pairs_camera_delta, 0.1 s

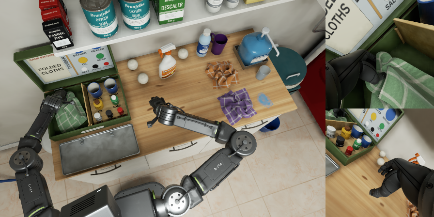R -36 7 1067, -3 34 94, -42 -86 29, 53, tips 13 7 105, 18 72 106, 3 72 105, -11 73 102, -24 74 92. L -536 -45 1248, -1 36 93, 29 89 -35, 16, tips 15 -28 103, 17 -60 105, 3 -54 107, -11 -57 104, -25 -58 93. Base. Camera 2077, 1 -37 -93

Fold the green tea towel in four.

R: position x=+0 y=+0 z=+0 rotation rx=+0.0 ry=+0.1 rz=+0.0 grip=+1 thumb thumb_x=+0 thumb_y=+0 thumb_z=+0 index index_x=+0 index_y=+0 index_z=+0 middle middle_x=+0 middle_y=+0 middle_z=+0 ring ring_x=+0 ring_y=+0 ring_z=+0 little little_x=+0 little_y=+0 little_z=+0 | L: position x=+2 y=+3 z=-1 rotation rx=+0.0 ry=+0.0 rz=+0.1 grip=+30 thumb thumb_x=-4 thumb_y=+22 thumb_z=+1 index index_x=+1 index_y=-7 index_z=+0 middle middle_x=+1 middle_y=-13 middle_z=-2 ring ring_x=+1 ring_y=-8 ring_z=-2 little little_x=+2 little_y=-8 little_z=-1 | base forward=+0 left=+0 turn_left=+0.0
